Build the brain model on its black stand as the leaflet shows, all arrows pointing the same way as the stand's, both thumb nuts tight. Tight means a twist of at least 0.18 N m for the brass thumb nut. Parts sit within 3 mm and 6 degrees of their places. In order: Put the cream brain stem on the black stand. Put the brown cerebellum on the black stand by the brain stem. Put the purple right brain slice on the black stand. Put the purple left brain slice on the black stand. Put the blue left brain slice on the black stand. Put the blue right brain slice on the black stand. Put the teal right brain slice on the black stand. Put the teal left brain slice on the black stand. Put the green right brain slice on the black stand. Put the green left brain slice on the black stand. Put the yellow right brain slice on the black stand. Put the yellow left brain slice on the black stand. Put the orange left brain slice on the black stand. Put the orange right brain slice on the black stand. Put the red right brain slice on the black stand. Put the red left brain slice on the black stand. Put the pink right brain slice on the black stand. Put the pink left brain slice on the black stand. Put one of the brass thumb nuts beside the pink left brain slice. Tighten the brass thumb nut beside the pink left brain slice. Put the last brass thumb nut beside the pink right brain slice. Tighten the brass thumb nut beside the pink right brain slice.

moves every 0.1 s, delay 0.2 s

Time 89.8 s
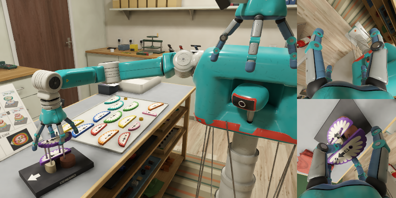C520 R420600415500600500573500432040t500475622i576500622m500528622r425500622e458554476 L551519356500600500411500545126t500573623i573500623m500427623r427500623e614496357

R498502501
R498502501
R499502501
hold
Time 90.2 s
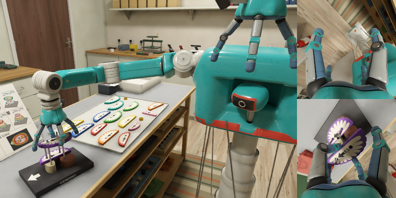C520 R420600415500600500573500432040t500475622i576500622m500528622r425500622e458554477 L551519356500600500411500545126t500573623i573500623m500427623r427500623e614496357

hold
hold
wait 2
R499510501
R499520501
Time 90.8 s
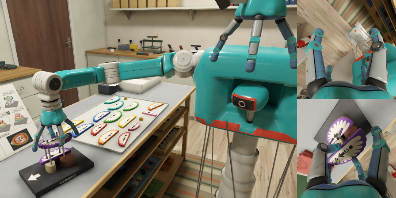C520 R420601415500600500573500432040t500475622i576500622m500528622r425500622e458554477 L550519356500600500411500545126t500573623i573500623m500427623r427500623e614496357

R498526501
R498526501
R499523501
R499519501t500525487m500462477
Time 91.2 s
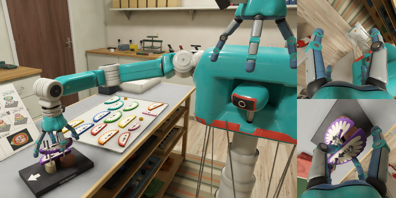C520 R420608415500600500573500432040t500475622i576500622m500528622r425500622e459557476 L550519356500600500411500545126t500573623i573500623m500427623r427500623e614496357

R499510501t500509497m500485495
Rt500499500m500501500
R499500501t500498500m500502500
Rt500497500m500503500
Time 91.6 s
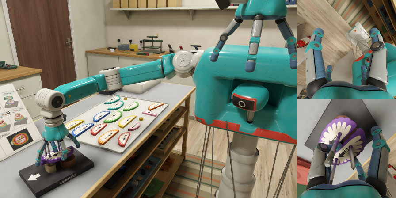C520 R420616415500600500573500432041t500474622i576500622m500529622r425500622e459561476 L551519356500600500411500545126t500573623i573500623m500427623r427500623e614496357

Rt500497500m500503500
Rt500497500
hold
hold
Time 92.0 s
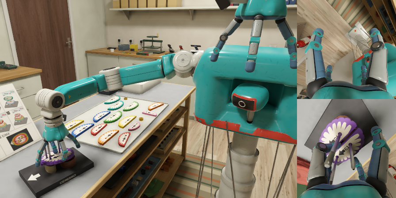C520 R420616415500600500573500432048t500471622i576500622m500532623r425500622e459561476 L551519356500600500411500545126t500573623i573500623m500427623r427500623e614496357

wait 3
R499489501
R499476501
R499464500t500499500i508500496r492500496
R499457501t500495500i512500494m500504500r486500492
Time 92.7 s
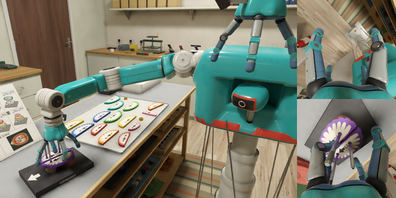C520 R420614415500600500573500432052t500469622i576500622m500534623r425500622e459560476 L550519356500600500411500545126t500573623i573500623m500427623r427500623e614496357

R499456505500498500500t500493500i515500491m500505500r486500492
R498461513500493500500i513500491r487500491
R497475530500479499500i510500493r490500493e501484526
R495489545500465499500
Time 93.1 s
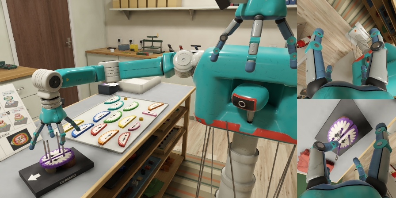C520 R420597416499600500574501432058t500465622i586500617m500536623r414500616e458552477 L551519356500600500411500545126t500573623i573500623m500427623r427500623e614496357

R495499548500457500500t500499501i504500497r496500497
R496502543500455500500
R496505538500454499500
R496507536500454499500
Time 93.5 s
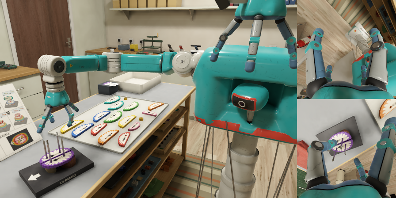C520 R419590432499600500596501471063t500462623i595500609m500538623r404500609e460544492 L550519357500600500411500545126t500573623i573500623m500427623r427500623e614496357

R496508534500455500500e511476524
R496508531500455500500e510483520
R496510530501455500500e509493519
R495512530501455500500
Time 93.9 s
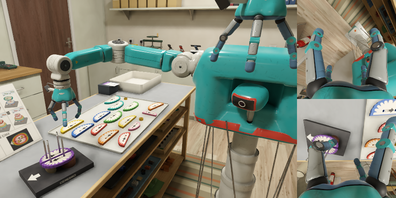C520 R419593448500600500593500538064t500461623i596500609m500538623r404500609e465535504 L550519356500600500411500545126t500573623i573500623m500427623r427500623e614496357

R495514531501455499500
R496514531500455499500
R496515531500454499500
R496516531501454500500
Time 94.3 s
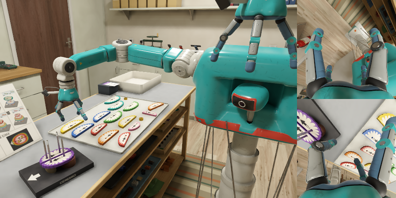C520 R418598461500600500549500587064t500461623i596500609m500538623r404500609e468537512 L551519356500600500411500545126t500573623i573500623m500427623r427500623e614496357

R495518531501454500500
R495519532500454500500
R496521533500455499500
R496523534501455500500
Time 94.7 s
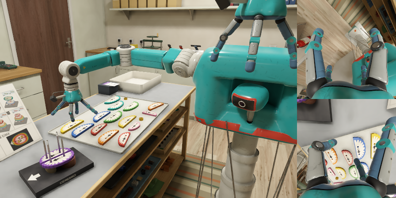C520 R417604475500600500483500599064t500461623i596500609m500538623r404500609e473544519 L551519356500600500411500545126t500573623i573500623m500427623r427500623e614496357

R495525535501457500500
R495525535500461500500
R496521530500471499500
R497516522500482499500
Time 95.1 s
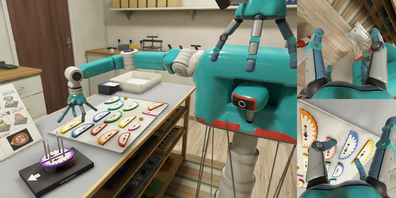C520 R417614489500600500426500567064t500461623i596500609m500538623r404500609e477549525 L551519357500600500411500545126t500573623i573500623m500427623r427500623e614496357

R498509511500491500500
R498503504
R498501501
hold
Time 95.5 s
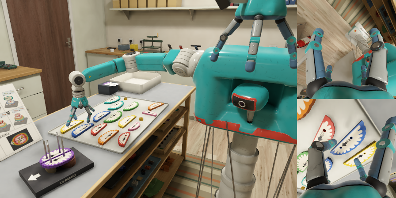C520 R417620498500600500409500542064t500461623i596500609m500538623r404500609e479552528 L551519357500600500411500545126t500573623i573500623m500427623r427500623e614496357

hold
hold
hold
hold
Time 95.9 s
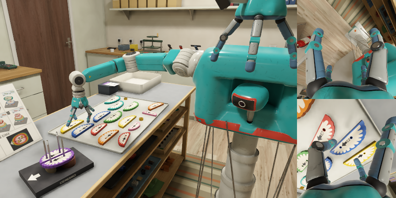C520 R416621498500600500409500541064t500461623i596500609m500538623r404500609e479552528 L551519357500600500411500545126t500573623i573500623m500427623r427500623e614496357

R498501500
hold
hold
hold
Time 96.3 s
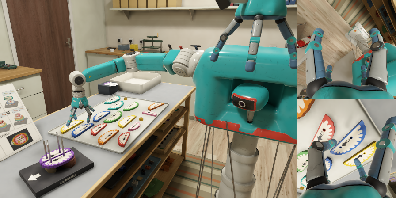C520 R416620498500600500409500541064t500461623i596500609m500538623r404500609e479552528 L551519357500600500411500545126t500573623i573500623m500427623r427500623e614496357

R495511501
R493520501
R493525501
R494525501
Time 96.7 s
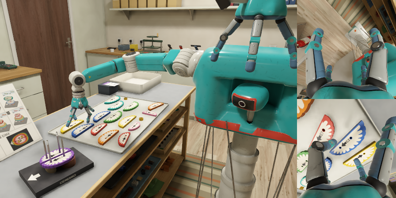C520 R416622498500600500409500541064t500461623i596500609m500538623r404500609e479553527 L551519357500600500411500545126t500573623i573500623m500427623r427500623e614496357

R496522502
R498517502
R498510501
hold
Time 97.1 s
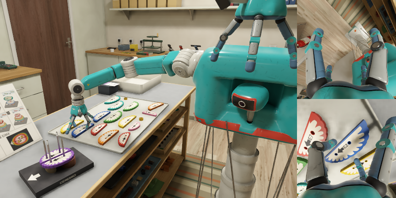C520 R414632498500600500409500541064t500461623i596500609m500538623r404500609e477559524 L551519357500600500411500545126t500573623i573500623m500427623r427500623e614496357

hold
Rt500504500m500496500
R498502501t500505500m500490500
Rm500495500
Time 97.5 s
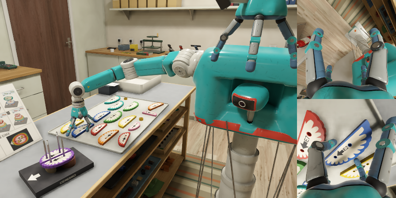C520 R414634498500600500409500541064t500461623i596500609m500538623r404500609e477560523 L551519357500600500411500545126t500573623i573500623m500427623r427500623e614496357

Rt500505500m500495500
Rt500505500m500496500
Rt500505500
Rt500503500m500499500
